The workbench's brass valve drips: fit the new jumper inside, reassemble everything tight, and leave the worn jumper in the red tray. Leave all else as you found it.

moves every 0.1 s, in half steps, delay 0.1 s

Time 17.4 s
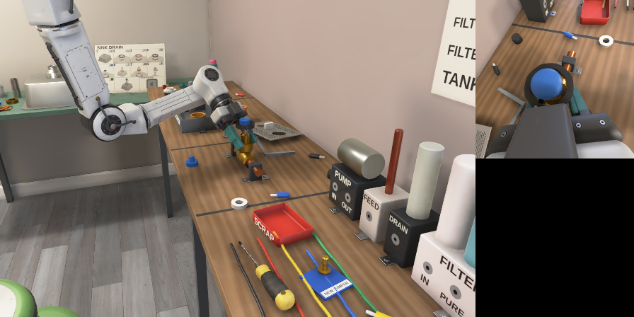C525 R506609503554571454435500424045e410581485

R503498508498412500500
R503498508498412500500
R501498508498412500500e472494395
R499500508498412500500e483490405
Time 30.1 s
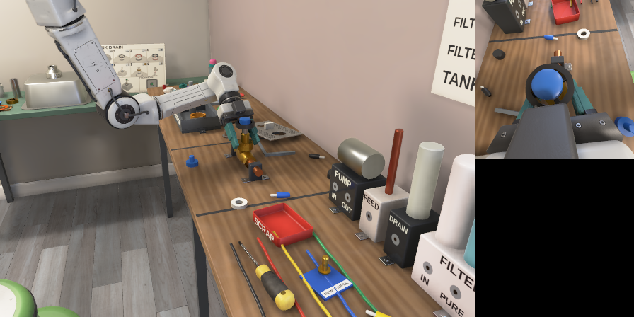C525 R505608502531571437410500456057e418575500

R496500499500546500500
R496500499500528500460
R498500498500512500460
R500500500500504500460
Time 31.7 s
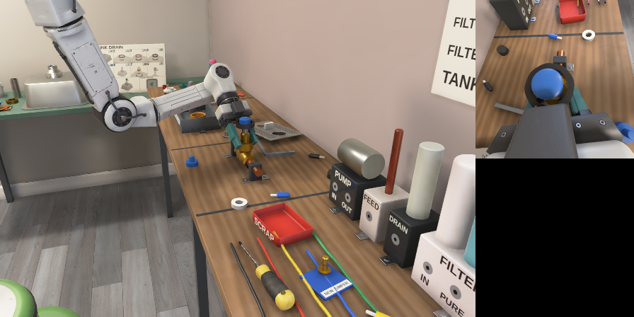C525 R505608503536571439414500450045e413579492

R505498505498412500500
R503498508500412498500
R503498508500412498500
R501498508500412500500
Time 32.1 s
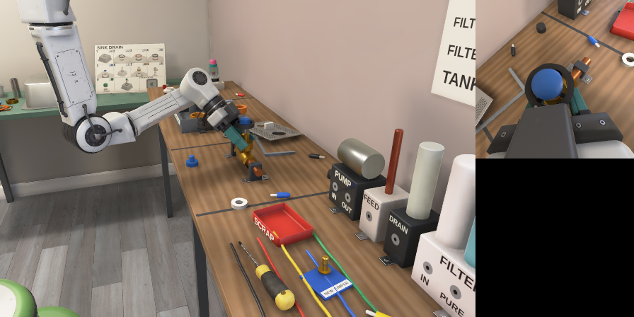C525 R506608504567571478468500405045e403584468

R499498508500412500500e477490406
R497500506500412500500e491488416
R497500506500412500500
R495500505500414500500e519488443
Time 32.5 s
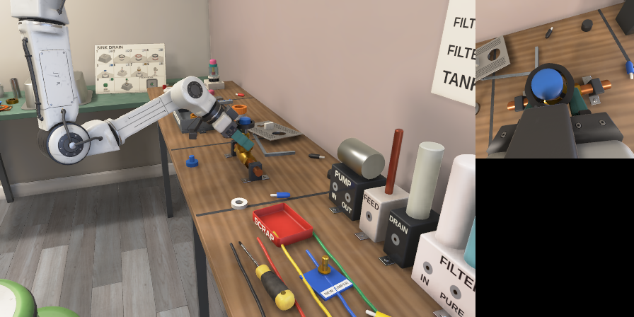C525 R507608505568571517523500403045e398582448

R495500505500414500500
R495500505500414500500e557484458
R492502503500416500500
R492502501500418500500e593466441
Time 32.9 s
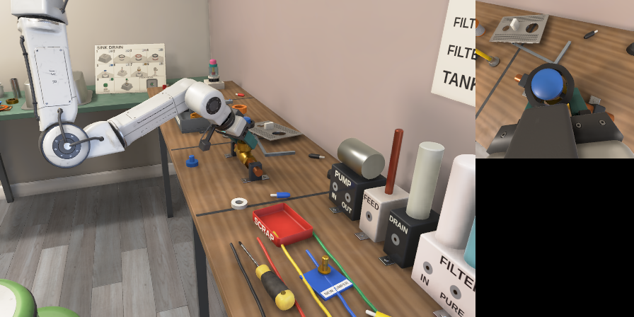C525 R506608507545571554576500435045e405580438

R490502501500416500500e614448430
R490502499500412500500e629432436
R490502499498412500500
R492502497498414498500
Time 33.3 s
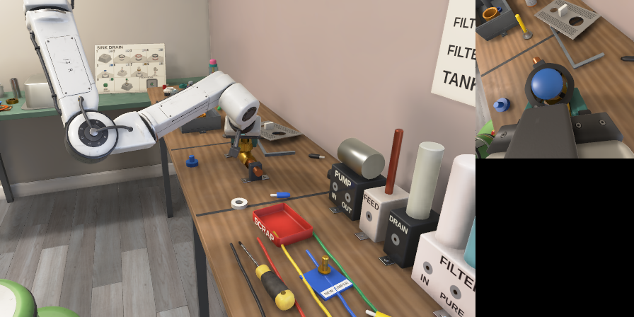C525 R504608507500570571600500499045e428570426

R492500497500420498500
R494500497500428498500
R496500499500448498500
R498498498500468498500
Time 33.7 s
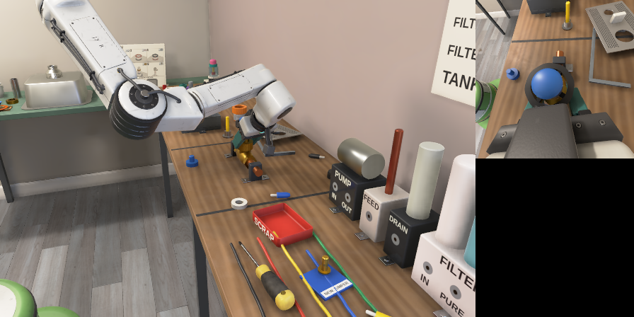C525 R502608507462570560584500554045e453555426

R498498500500486498500
hold
hold
R500498500500500500500
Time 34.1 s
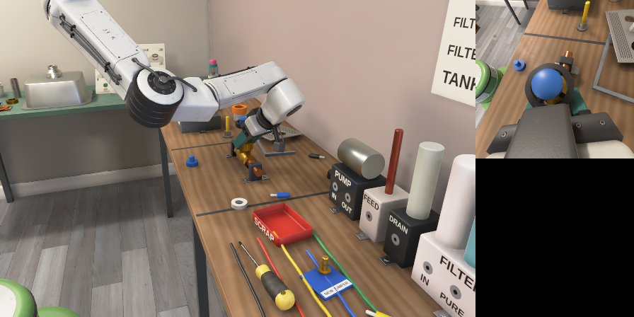C525 R502608507453571553575500566045e458552429

hold
hold
hold
R500498500500500500512
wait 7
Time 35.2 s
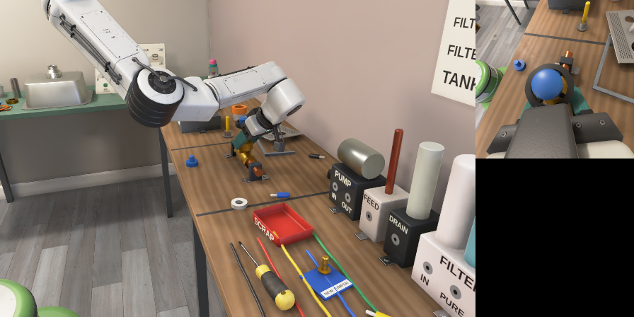C525 R502608507453571553575500566054e459551429

hold
hold
R500500500500504500500
R500500502500512500500
R500500502500526500500
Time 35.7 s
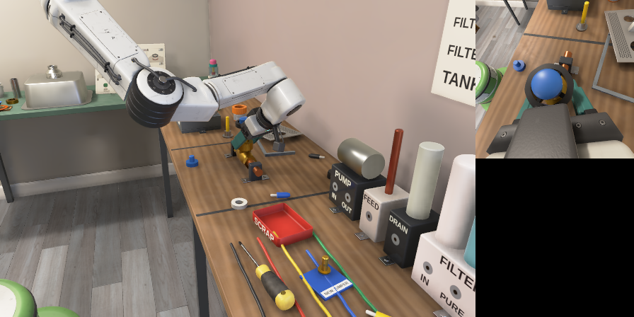C525 R502608507454571554576500565057e458552429

R502502502500546498500
R504502501500566500500
R504500503500578500500
R506498503500584500500e369574503
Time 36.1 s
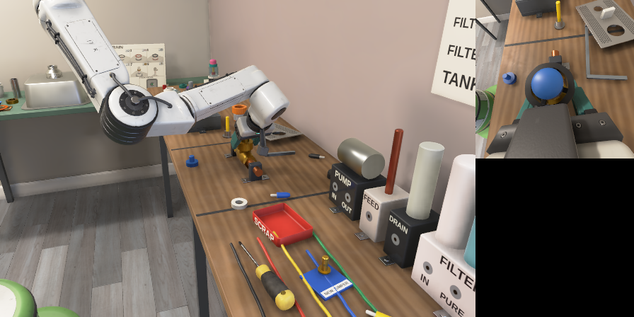C525 R503608507473571565592500539057e446559424

R506498501500588500500
R508500499500588500500
R510500499500588500500e386550549
R508500499500588500500e402538551
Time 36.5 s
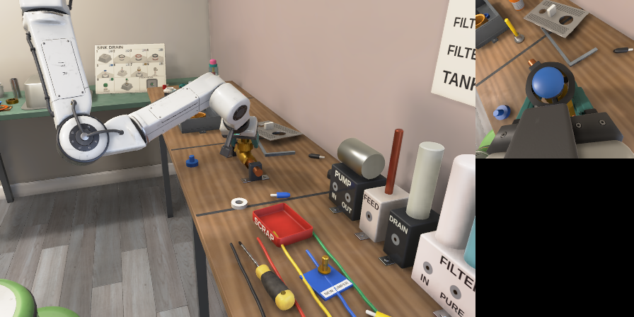C525 R505608507521571567595500470057e418574428

R505500495500588500500e415530558
R505500495500588500500
R505502495498588500500
R503504494498588500500
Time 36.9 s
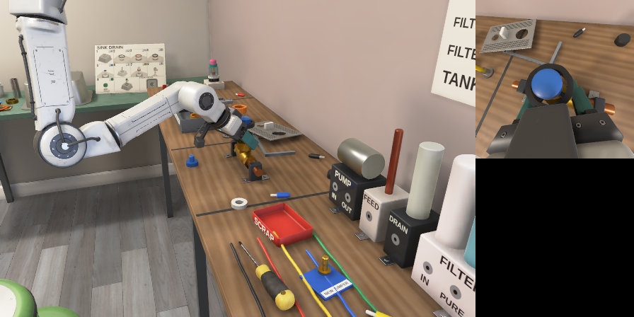C525 R506608506557571542558501419057e400580440

R501504492498588500500
R499504492498588500500
R499504492498588500500
R497506490498590502500
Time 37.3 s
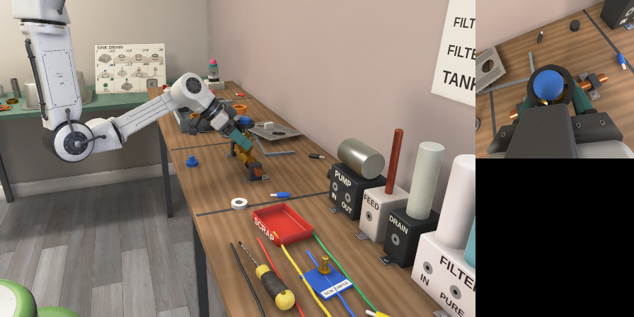C525 R507607505571570500499501400057e398583455

R494506489498590502500
R493504491498588502500
R491502493498588502500
R491502493500590500500e554470620
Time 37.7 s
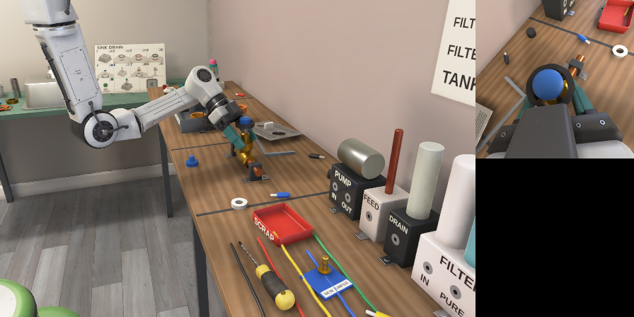C525 R506608503560571462446501416057e406583477

R491502495500588500500
R490502497500584502500
R494500497500578502500
R494500499500564500500
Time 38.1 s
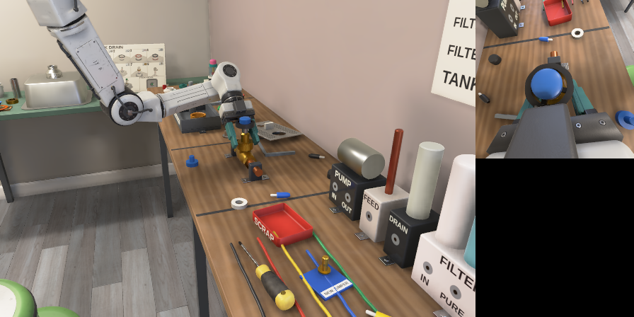C525 R505608502520571432404500471057e419575500

R494498501500544500500
R496500499500526500460
R500500500500512500460
R500500498500504500460
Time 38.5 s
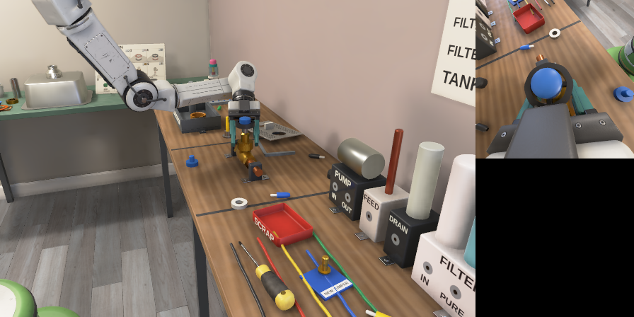C525 R504608502500571429400500500057e428568509

hold
hold
R500500500500498500460
R498500500500500500460
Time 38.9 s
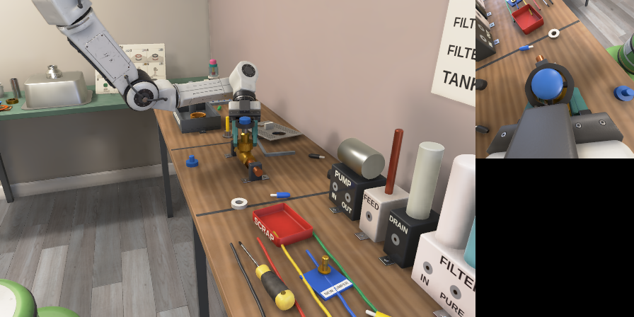C525 R504608502500571429400500501046e429568509

R498500500500500500490
R498500500500496500490
R500500500500488500490
R500500500500476500500
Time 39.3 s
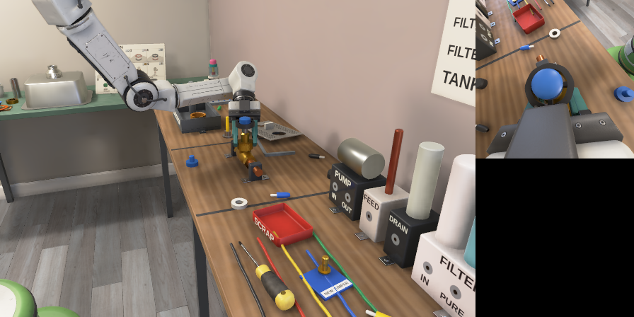C525 R504608502501571429400500499046e428568509

R502500502500458500500
R504500501500440500500
R504500503500426500500
R506500503500418500500
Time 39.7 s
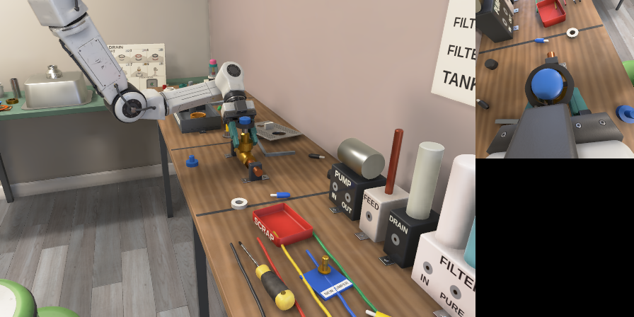C525 R505608502525571434406500465046e421574502

R505500505500416500500
R505500505500416500500
R503500508500414500500
R503500508498414500500
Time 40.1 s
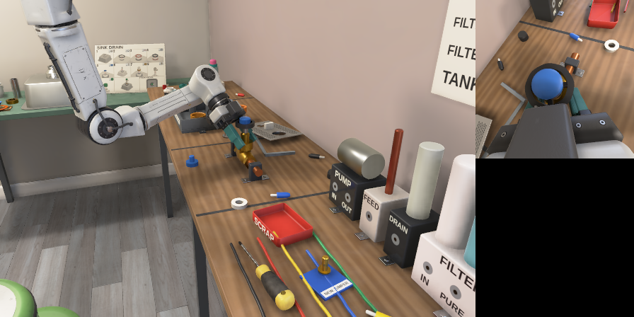C525 R506608503558571460442500418046e408582481

R501500508498416500500
R501500508500416500500
R499500508500414500500e475492404
R499500508498414500500e484490413
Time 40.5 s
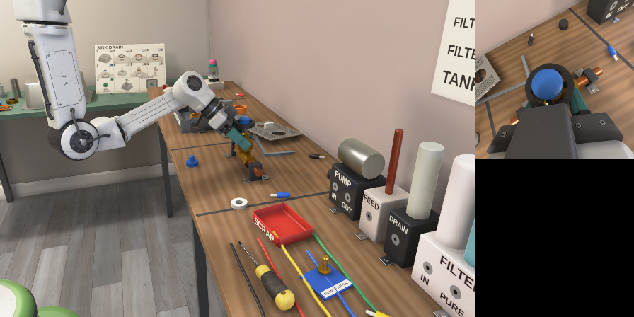C525 R507608505570571500500500400046e399584460

R497500508498416500500e496488428
R495500507498416500500
R495500507498416500500
R495502505498416500500e539488462
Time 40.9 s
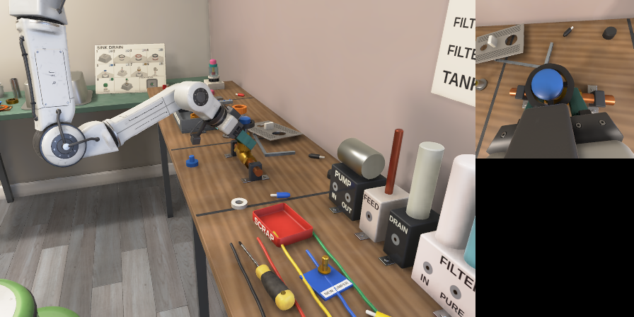C525 R506608506561571536551500414046e398582444

R493502505498418500500
R492502503498420500500e573482460
R490502503500422500500e592468445
R490502501500422500500e608452433
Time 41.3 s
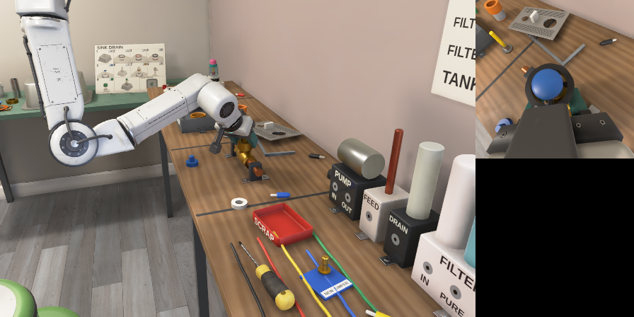C525 R505608507525571566593501464046e409579437

R490502501500418498500e621438440
R490502499500418498500e627430457
R492502499498424498500e617432482
R494500499498434498500e599442503
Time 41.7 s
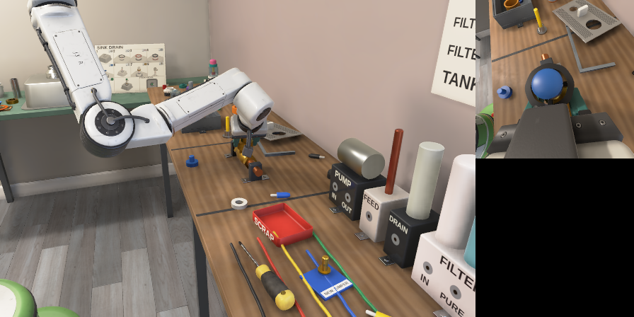C525 R503608507485570570598500520046e434567425

R496500501500452498500
R498500500500470500500
R498500500500486500500
hold
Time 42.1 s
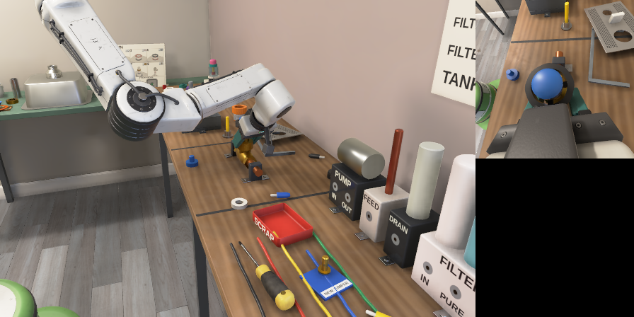C525 R503608507466571562588500548046e449558426

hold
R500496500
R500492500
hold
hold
